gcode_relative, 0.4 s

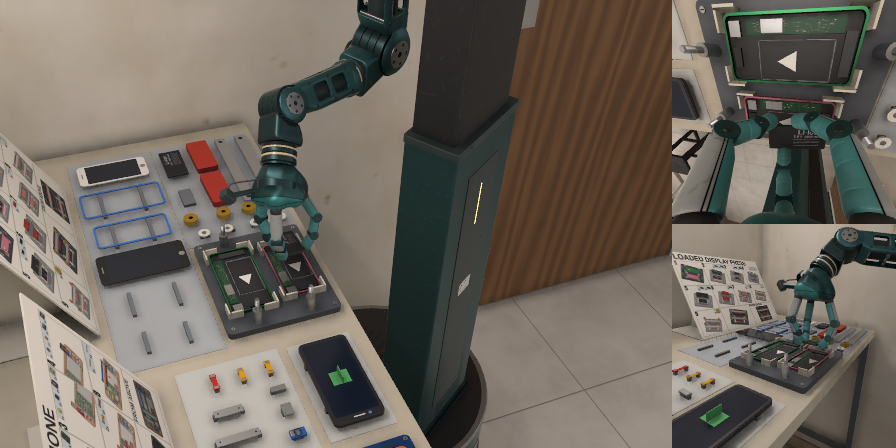R 35 324 65, -16 10 -98, 45 -88 -16, 34, tips 0 -18 153, 16 9 152, -34 19 153. Base. Camera -661 1200 1030, 43 -64 -63, -82 -58 3

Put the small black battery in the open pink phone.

G91 G1 X-8.9 Y0.8 Z-6.9 A0.2 B0.3 C0.0 S19.0
